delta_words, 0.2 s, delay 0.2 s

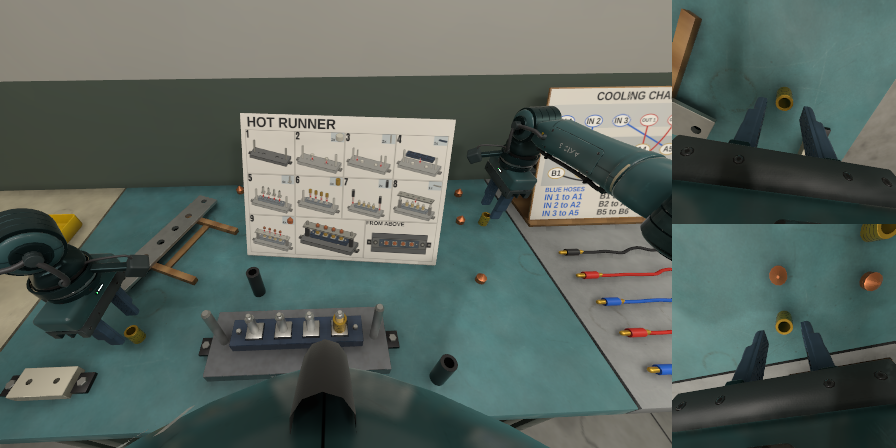R 372 453 504, 0 100 0, -4 0 100, 40. L -357 453 213, 0 100 0, 4 0 -100, 40. Base. Camera 510, 0 71 70, 100 0 0

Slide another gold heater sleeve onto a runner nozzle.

R left 1 down 29 away 1 B500500500
